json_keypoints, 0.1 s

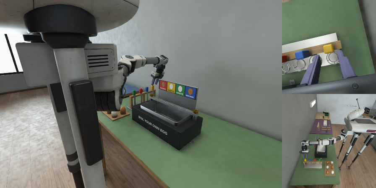R 869 355 973, 1 39 -92, 100 -3 0, 36. Base. Camera 46 -418 1275, 62 71 -33, 76 -66 -1
{"arm": {"points": [868.1, 307.6, 1083.3, 841.5, 355.3, 972.9, 897.2, 353.9, 972.9]}, "base": [0.0, 0.0, 0.000]}

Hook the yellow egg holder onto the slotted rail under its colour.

{"arm": {"points": [868.3, 318.5, 1058.2, 841.9, 366.4, 947.8, 897.6, 364.9, 948.0]}, "base": [-0.1, -0.2, 0.000]}
